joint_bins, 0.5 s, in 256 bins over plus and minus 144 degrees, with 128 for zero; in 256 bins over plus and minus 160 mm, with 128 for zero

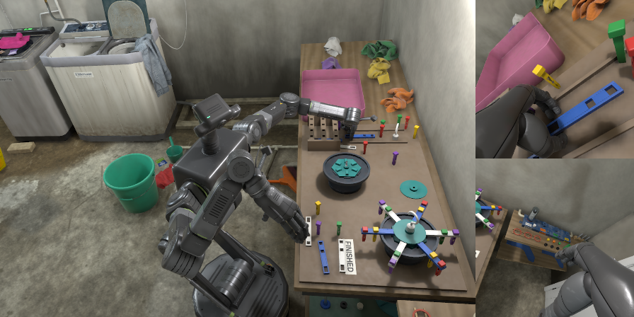R joints 124 47 -63 91 -94 113 -137, 432 -258 501, 0 0 -100, 100 0 0, 96, tips 15 -12 123, 21 106 124, 4 106 125, -13 107 122, -28 104 102. L joints 22 80 -28 69 47 -85 102, 314 750 27, 0 0 -100, 39 -92 0, 33, tips 15 -23 124, 23 -70 126, 6 -71 125, -10 -40 66, -21 -39 60. Torso joints 283. Base. Camera 749 -856 1352, -44 61 -66, 86 50 -12

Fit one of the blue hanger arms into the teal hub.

128 128 128 128 128 128 128 255 128 128 128 128 128 128 128 128 128 128 128 128 128 128 128 128 128 128 128 128 128 128 58 128 124 128 128 133 128 128 132 128 128 128 128 128 128 128 128 128 128 128
